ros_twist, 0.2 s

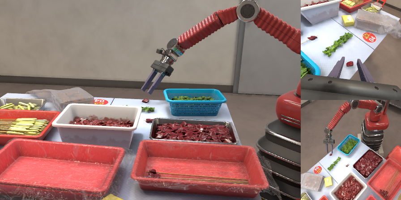R 542 -622 66, 64 -9 -76, -14 -99 1, 50. Camera 1655 701 613, -62 -72 -33, -76 65 2

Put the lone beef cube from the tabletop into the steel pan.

twist: {linear: {x: 0.020, y: -0.004, z: -0.117}, angular: {x: 0.00, y: 0.00, z: 0.00}}
gripper: {position: 0.050}
